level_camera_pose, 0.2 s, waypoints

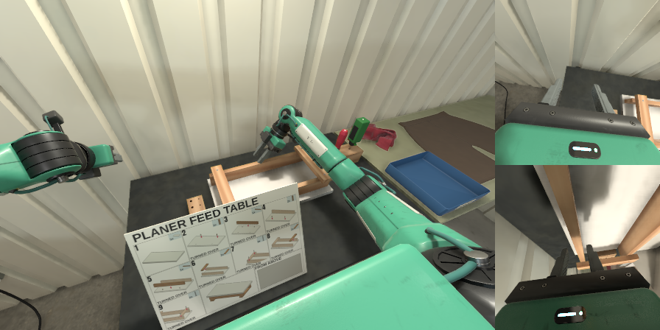R 48 553 604, -55 81 -21, 35 0 -94, 36. L -402 379 396, -24 70 67, 94 1 34, 60. Base. Head -20 45. Camera 661, 0 70 71, 100 0 0
R512638401445581479535500406036 L400595349476570567594501534060 B500500500 E500500

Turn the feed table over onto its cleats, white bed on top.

R512649401444581480534500406037 L400595349476570567594500534060 E501500
